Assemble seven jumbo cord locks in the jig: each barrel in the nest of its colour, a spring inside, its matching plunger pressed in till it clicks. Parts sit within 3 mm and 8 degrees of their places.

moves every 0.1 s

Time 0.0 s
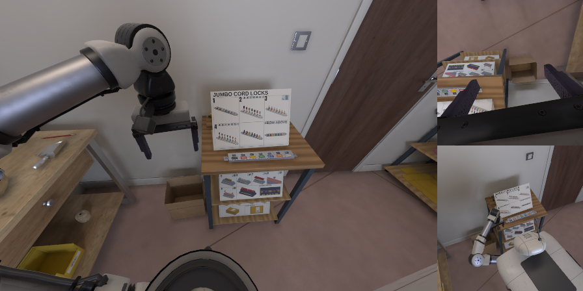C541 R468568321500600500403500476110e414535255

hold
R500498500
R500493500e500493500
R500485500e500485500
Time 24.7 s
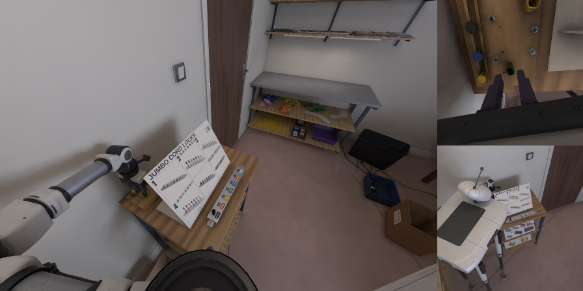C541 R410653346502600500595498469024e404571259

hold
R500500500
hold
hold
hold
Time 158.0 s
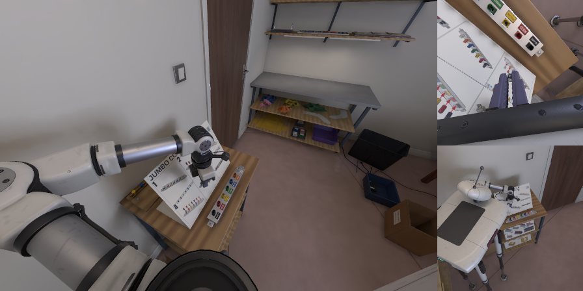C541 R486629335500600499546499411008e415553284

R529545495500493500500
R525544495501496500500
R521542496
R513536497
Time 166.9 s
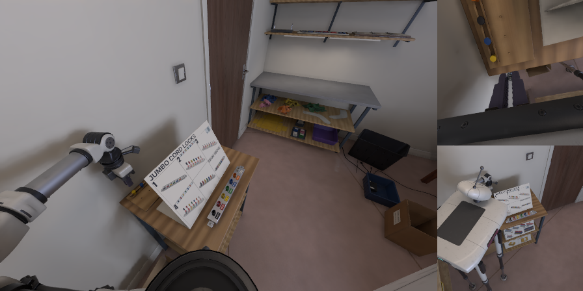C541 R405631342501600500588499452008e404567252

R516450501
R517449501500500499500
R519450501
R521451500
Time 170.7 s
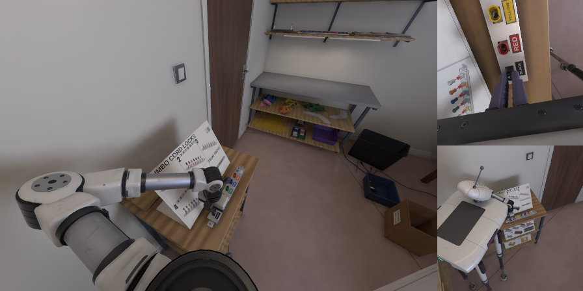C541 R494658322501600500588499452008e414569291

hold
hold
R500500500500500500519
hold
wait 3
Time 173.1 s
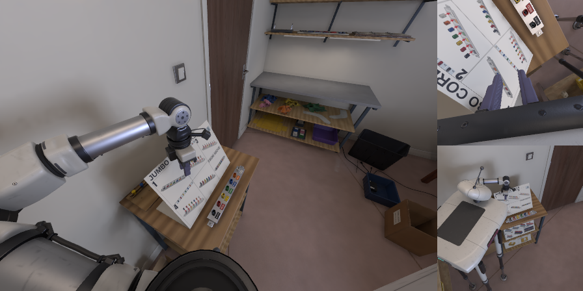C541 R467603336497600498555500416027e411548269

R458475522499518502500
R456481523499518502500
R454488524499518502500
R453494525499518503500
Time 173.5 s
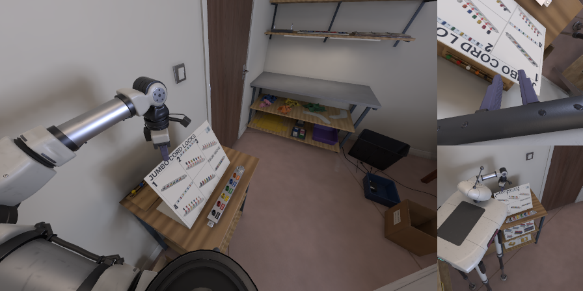C541 R448595346494600498531499405027e410550269

R452501525500518503500
R453507525500518503500
R454514525500518502500
R457521524501518502500
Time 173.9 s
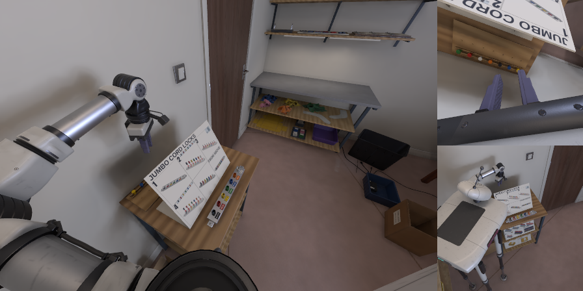C541 R429597357491600499505499400027e410554273

R461530521501517503500
R467537518501517503500
R474545514501518503500
R480550511501518503500
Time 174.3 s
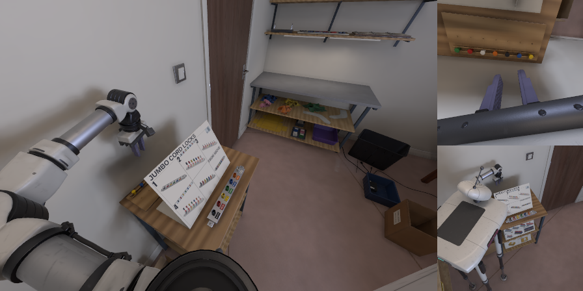C541 R415611364488599503479500402027e408562275

R484552509501518502500
R487552508502517502500
R489552506502514502500
R491552505501510502500
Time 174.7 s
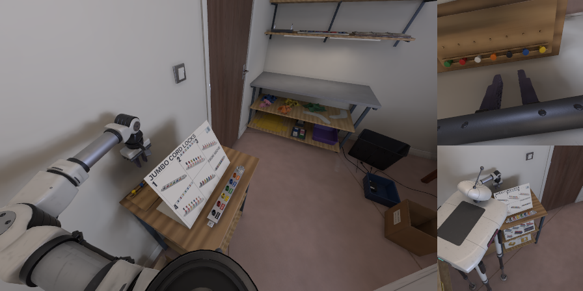C541 R409633368487599508456501410027e407573274

R493550504500506501500
R495546503
R497538502
R499528501
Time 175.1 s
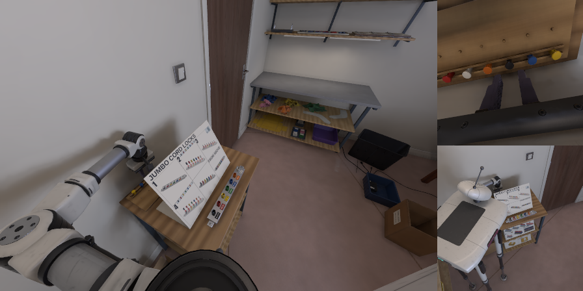C541 R407652369487599508451501413027e408583276

R500515500
hold
R500500499
hold
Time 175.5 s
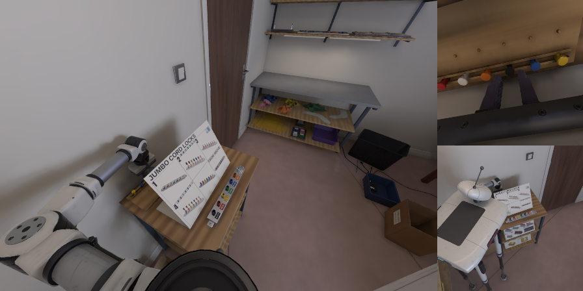C541 R407656369486599509452501413027e408584276

R500501500
R500505500
R500509499
R500511499e501510500
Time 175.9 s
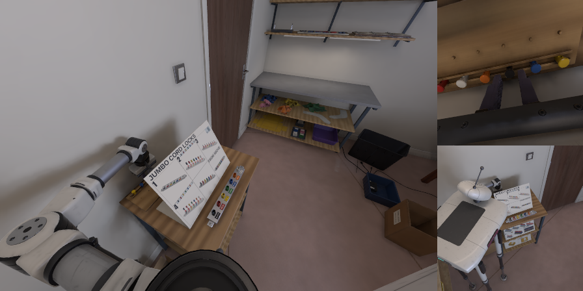C541 R407658369486599508452501413027e408585276

R500510500
R500507500
R500504500
hold
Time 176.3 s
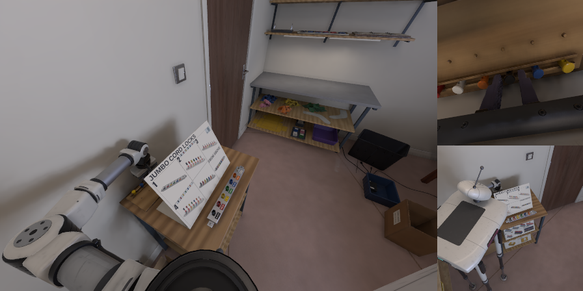C541 R407662369486599509452501413027e408589276

hold
R500500500500500500473
hold
hold
hold
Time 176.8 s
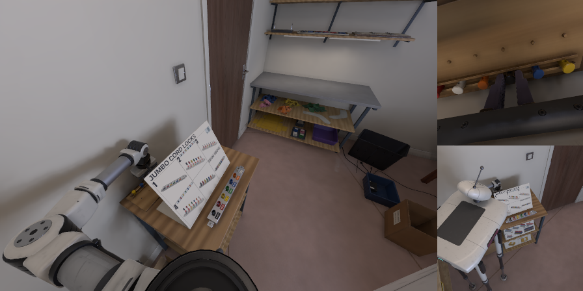C541 R407662369486599509452501412017e408589276

hold
hold
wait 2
R500489500
R500476500
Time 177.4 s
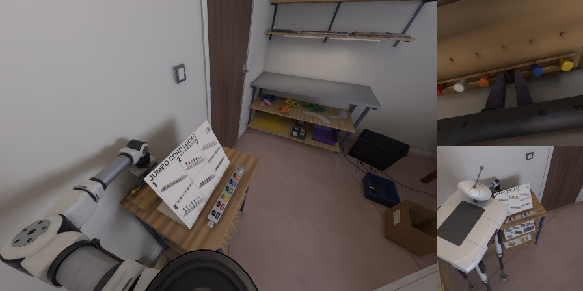C541 R407659369486599509452501413017e408588276

R500463500
R501456499500500500500
R503449499
R506446498
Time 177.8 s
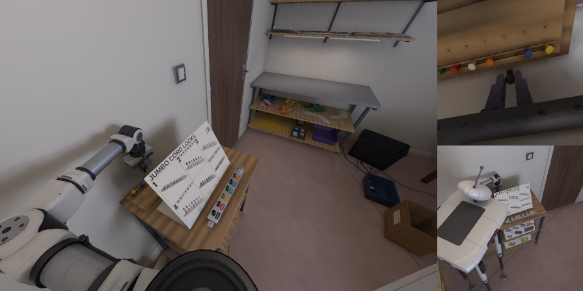C541 R407639369486599509452501413017e407578274

R509445496
R510445494
R512446493e501477495
R514447493500500499500e502478495
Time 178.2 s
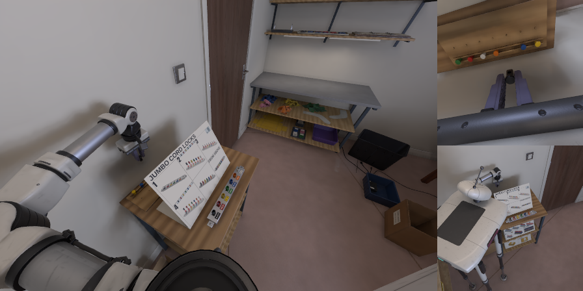C541 R412616366486599509452501412017e407566273

R518448491
R522450489
R529456485
R536464481
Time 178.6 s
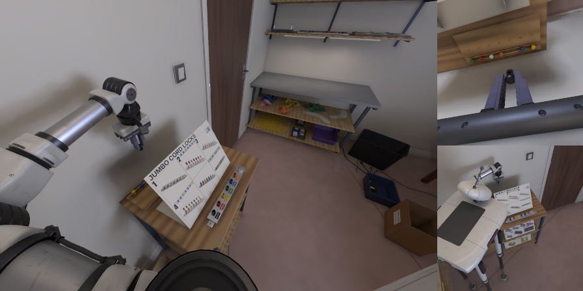C541 R422596360486599509452501413017e409555270

R542474478
R546482476
R549491474
R550497474
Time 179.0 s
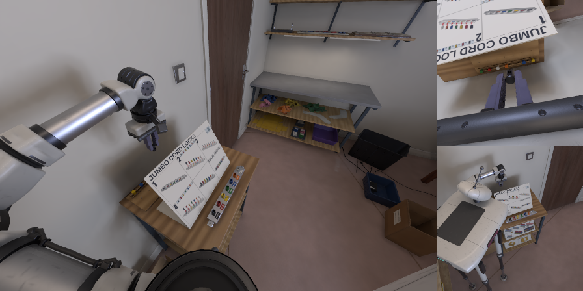C541 R442589350486599509452501413017e410549267

R549505474
R549512475
R548520476
R545527477
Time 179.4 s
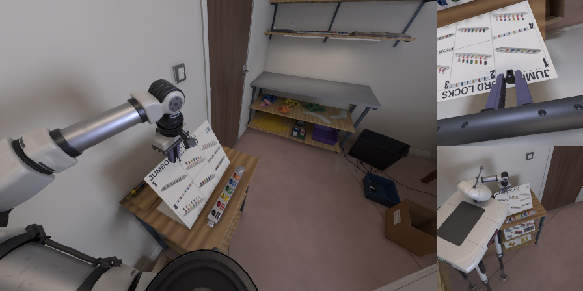C541 R462595339486599509452501412017e410547267

R541534479500500500500
R537539482
R533544485
R529547486
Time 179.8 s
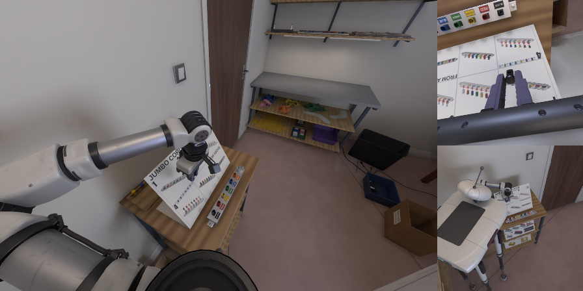C541 R477612331485599509452500412017e411550274

R527548487
R526549488
R524550488
R523549489
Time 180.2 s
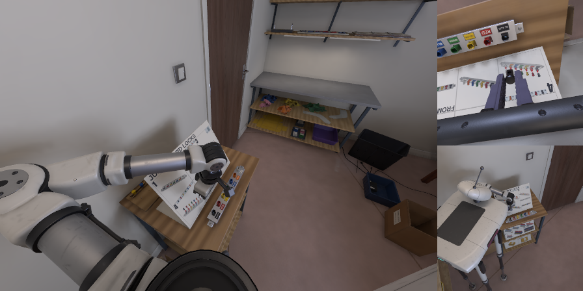C541 R487633326486599508452500412017e414557285

R520548490e510526529
R517545492501500500500e508527525
R511538495e507524518
R505528497500500500500
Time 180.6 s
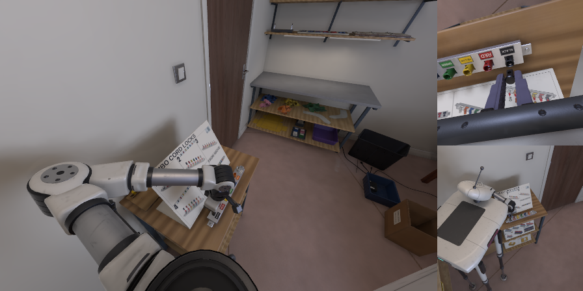C541 R493649323486599509452501412017e418567295

R501515499
R500505500
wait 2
R500500500
R500501500
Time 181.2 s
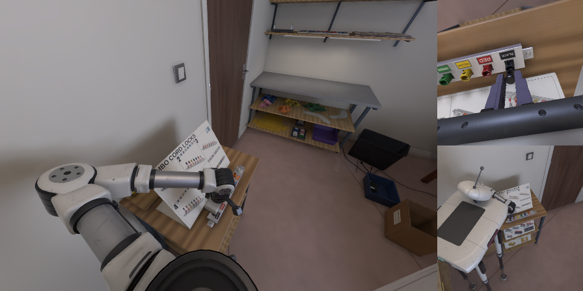C541 R494652322486599509452501412017e418569297

R501502499
R501504499
R500505500
R500506500
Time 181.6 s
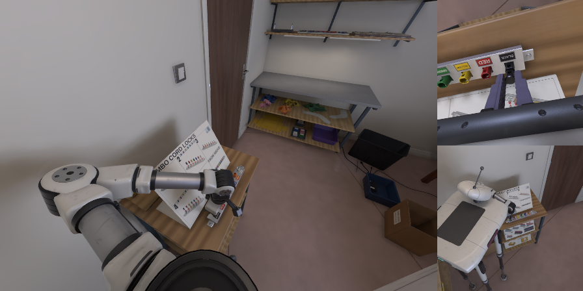C541 R494654322486599509452501412017e418570297

R500506500
R500506500
R500506500
R500506500
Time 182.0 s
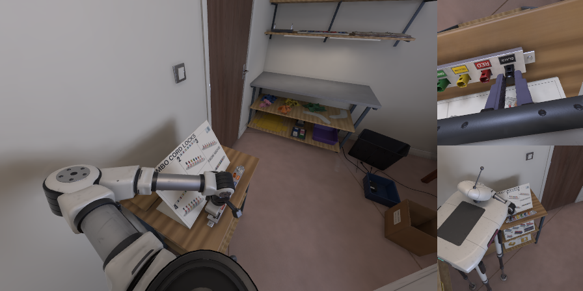C541 R494657322486599509452501412017e418572298

R500506500
R500506500
R500508500
R500510500500500500500
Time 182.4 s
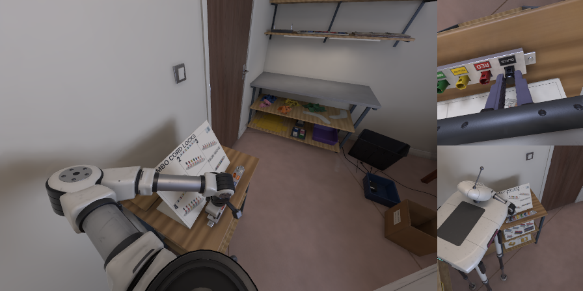C541 R494658323486599509452501412017e419572298

R500509500
hold
hold
R500503500
R499501500499500500511
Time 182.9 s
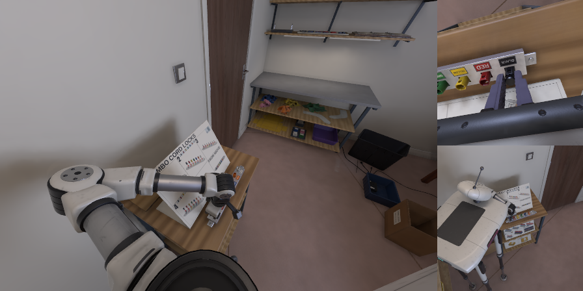C541 R494658322486599509452501413017e419573299

R499500500
hold
hold
hold
hold
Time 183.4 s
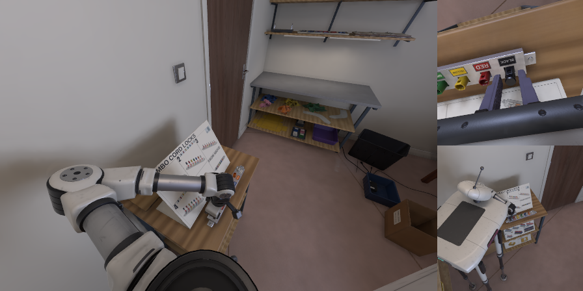C541 R494658322485599509452501413028e419572298

R500489500
R500477501
R496466505500500499500
R491460510
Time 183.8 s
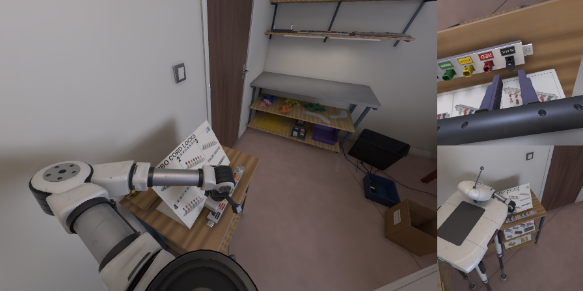C541 R493648324486599509452501413028e418567296

R485456516e493476480
R481455520e492479478
R479456522
R477456524
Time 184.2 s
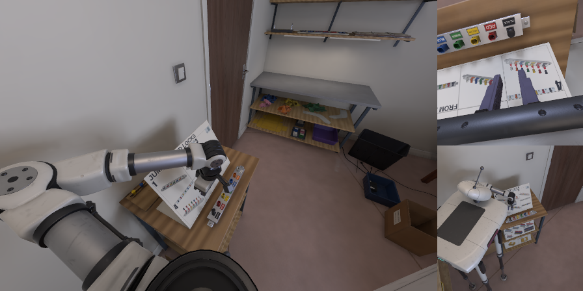C541 R485629332486599509451501413028e415557287

R477456525
R477457525499500500500
R476459525
R474461526
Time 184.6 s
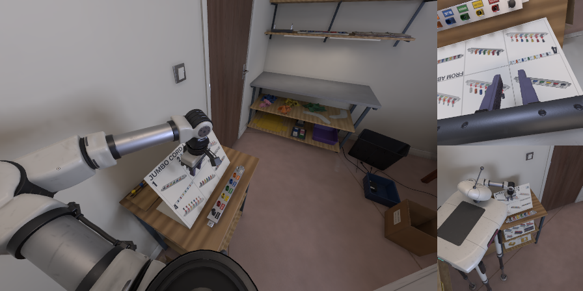C541 R475611343486599508451501413028e414550281

R472464528
R469467530
R466472531500500499500
R464477533
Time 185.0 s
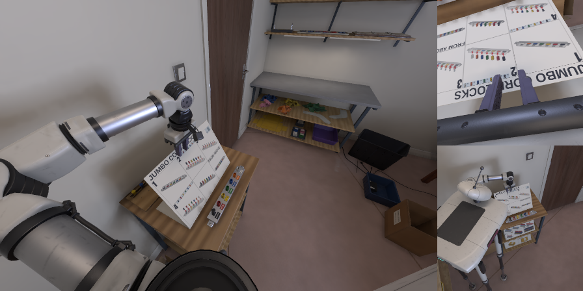C541 R461598356487599508451501413028e415547280

R462484534
R460491535
R459498536
R459505536
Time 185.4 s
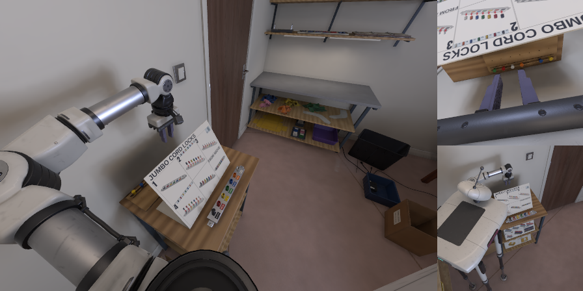C541 R444595371487599508451501413028e416548284

R462514535
R465522534
R470531532
R475539529
